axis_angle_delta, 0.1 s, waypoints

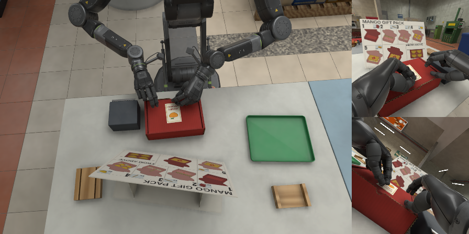R 505 -190 97, 72 18 -67, 65 17 74, 21, tips 15 30 124, 23 65 126, 6 66 125, -10 41 66, -21 39 59. L 495 -99 91, 9 -69 -72, -96 14 -25, 0, tips 15 -42 123, 24 -50 125, 5 -49 125, -10 -41 60, -22 -41 55. Base. Camera 925 -102 894, -40 0 -92, 7 100 -3

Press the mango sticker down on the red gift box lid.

right position: 0.1 0.0 -0.1; rotation: -0.80 0.53 -0.30 0.1; gripper: 2.5; thumb: -0.1 -0.4 0.1; index: 0.0 0.0 0.0; middle: 0.0 0.0 0.0; ring: 0.0 -0.1 -0.1; little: 0.0 0.0 0.0
left position: -0.1 0.4 -0.2; rotation: 0.92 -0.38 0.08 0.5; gripper: 0.1; thumb: 0.0 -0.1 0.0; index: -0.1 0.2 0.0; middle: 0.0 0.0 0.0; ring: 0.0 0.0 0.0; little: 0.0 0.0 0.0
base: 0.0 0.0 0.0
